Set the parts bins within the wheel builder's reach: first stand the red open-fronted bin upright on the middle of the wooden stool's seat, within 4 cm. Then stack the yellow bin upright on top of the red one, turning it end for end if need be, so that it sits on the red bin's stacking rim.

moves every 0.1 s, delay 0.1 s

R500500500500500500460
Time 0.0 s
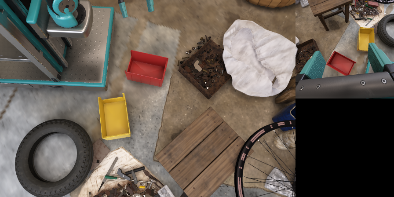C572 R492660385522563426408487462094e440571415

R501505503500500501460
R503514507499499502460
R504526512499498503471
R505537517499497504500
R505546520499495504500
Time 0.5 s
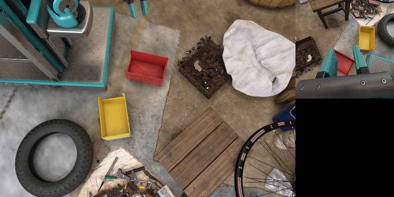C572 R493673391521563425410482460036e449575423

R503553522499493503500
R500555521499491502500
R499557521499490501500
R497556519499489500500
R494557519500487500500
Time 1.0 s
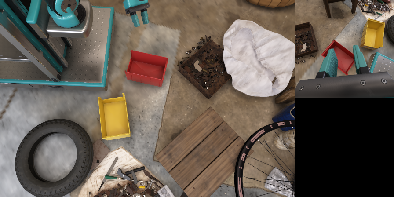C572 R493703402533562428419479445036e467598446

R492556518501486499500
R491556517502485499500
R489556516502484498500
R488557515503482497500
R488557513504481497500
